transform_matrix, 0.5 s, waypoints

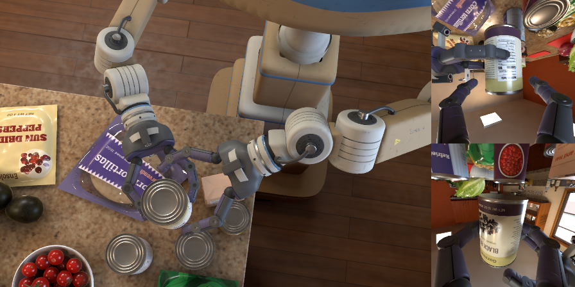R 464 -228 188, 87 50 0, -50 87 0, 65, tips 0 -45 146, 0 37 146. L 459 -212 233, 45 -79 -42, 87 50 0, 94, tips 0 56 146, 0 -55 147. Camera 561 -140 1000, -25 -3 -97, -15 99 1
right matrix: 0.000 -0.499 0.867 0.464 0.000 0.867 0.499 -0.228 -1.000 -0.001 0.000 0.188; gripper: 0.065; thumb: 0.000 -0.045 0.146; index: 0.000 0.037 0.146
left matrix: -0.208 0.867 0.453 0.459 0.366 0.498 -0.786 -0.212 -0.907 0.003 -0.421 0.233; gripper: 0.094; thumb: 0.000 0.056 0.146; index: 0.000 -0.055 0.147

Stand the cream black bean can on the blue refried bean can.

right matrix: -0.002 -0.408 0.913 0.505 0.002 0.913 0.408 -0.258 -1.000 0.002 -0.001 0.188; gripper: 0.050; thumb: 0.000 -0.009 0.137; index: 0.000 -0.011 0.126
left matrix: -0.208 0.867 0.452 0.413 0.367 0.498 -0.786 -0.132 -0.907 0.003 -0.422 0.272
